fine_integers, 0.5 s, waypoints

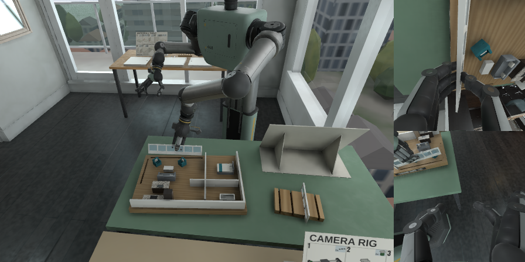R 301 -379 220, 62 35 -70, 49 -87 0, 56, tips 0 -37 145, 23 98 133, 0 36 147, -23 100 132. L 465 -5 95, 33 -10 -94, 75 63 20, 0, tips 0 8 144, 23 -5 146, 0 -5 146, -23 -5 146. Base. Camera 1057 698 868, -59 -55 -59, -67 74 -3
30073,-37937,21972,-26418,-6918,-11044,5553,0,-3745,14470,2303,9846,13282,0,3577,14676,-2303,9992,13155,46457,-474,9516,12219,25061,755,0,0,808,14390,2303,-507,14575,0,-525,14588,-2303,-544,14592,0,0,0

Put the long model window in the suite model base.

30098,-37993,21951,-26426,-6932,-11052,5702,0,-3763,14515,2303,10211,12926,0,3744,14695,-2303,10447,12712,46417,-393,9176,12119,25104,654,0,0,-906,13486,2303,485,14090,0,482,14093,-2303,473,14091,43,24,-4
